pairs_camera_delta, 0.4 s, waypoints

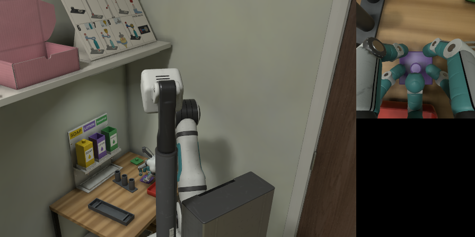R -162 294 1675, -53 62 58, 85 33 42, 35, tips 0 -31 146, 29 -10 146, 14 20 146, 12 -17 93, -23 -8 146. Camera 1802, 2 -90 -43

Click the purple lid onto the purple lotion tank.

position x=+0 y=+0 z=+0 grip=-6 thumb thumb_x=+0 thumb_y=+0 thumb_z=+0 index index_x=-1 index_y=+1 index_z=+0 middle middle_x=-6 middle_y=-8 middle_z=+0 ring ring_x=+0 ring_y=+0 ring_z=+0 little little_x=+9 little_y=+3 little_z=+0
